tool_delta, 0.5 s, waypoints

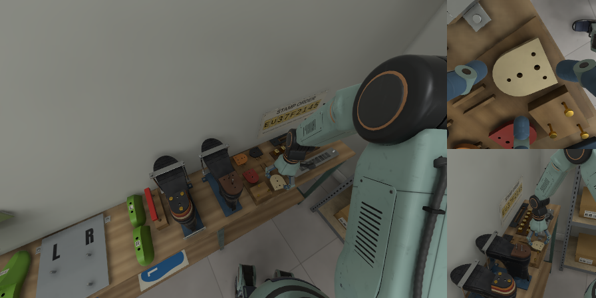R 247 675 349, 0 100 -1, -62 -1 -78, 74, tips 0 -45 147, 39 22 146, -39 23 147. Base. Camera 1519, 0 80 60, 100 0 0

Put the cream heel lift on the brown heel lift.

R501501532500500499499t500500500i500500500m500500500 B500500500
